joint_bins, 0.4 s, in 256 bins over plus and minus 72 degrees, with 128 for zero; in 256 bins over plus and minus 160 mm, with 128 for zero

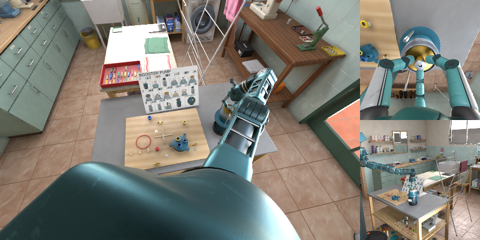R joints 0 67 22 39 -99 78, 651 70 247, 0 0 -100, 26 -97 0, 29, tips 0 -23 153, 20 11 152, -20 12 152. Torso joints 764. Base. Head 34 57. Camera 88 39 866, 45 31 -84, 56 -83 0

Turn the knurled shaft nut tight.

128 125 134 129 127 132 33 128 132 128 124 125 128 130 127 128 128 128 128 128 128 128
